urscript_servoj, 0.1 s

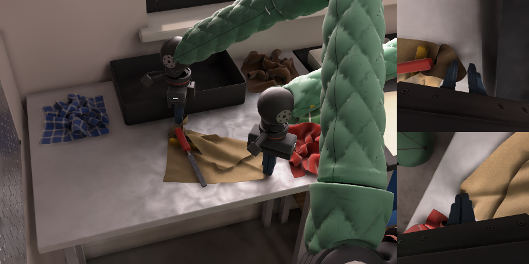R joints 103 2 -100 107 -81 77 -47, 538 258 17, 0 0 -100, 50 86 0, 2. L joints 131 -12 141 103 50 51 23, 749 474 37, 0 0 -100, 98 -17 0, 20. Torso joints 550. Camera -356 519 943, 75 -7 -66, -9 -100 0
servoj([1.8052, 0.0390, -1.7517, 1.8748, -1.4071, 1.3435, -0.8177]) # right
rq_move(251) # right
servoj([2.2873, -0.2138, 2.4566, 1.7980, 0.8675, 0.8858, 0.3961]) # left
rq_move(207) # left
set_torso([0.550])

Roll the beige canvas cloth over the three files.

rq_move(254) # right
